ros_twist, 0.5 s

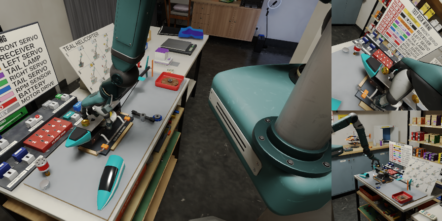R 336 474 142, 0 0 -100, 52 85 0, 51, tips 15 4 124, 14 96 124, 6 44 74. Base. Camera -188 359 604, 76 -17 -63, -18 -98 5

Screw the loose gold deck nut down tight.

twist: {linear: {x: -0.038, y: -0.001, z: 0.001}, angular: {x: 0.00, y: 0.00, z: 0.06}}
gripper: {position: 0.046}
thumb: {thumb_x: 0.000, thumb_y: 0.000, thumb_z: 0.000}
index: {index_x: 0.000, index_y: -0.006, index_z: 0.001}
middle: {middle_x: 0.000, middle_y: 0.000, middle_z: 0.000}
cmd_vel: {linear: {x: 0.000, y: 0.000}, angular: {z: -0.002}}
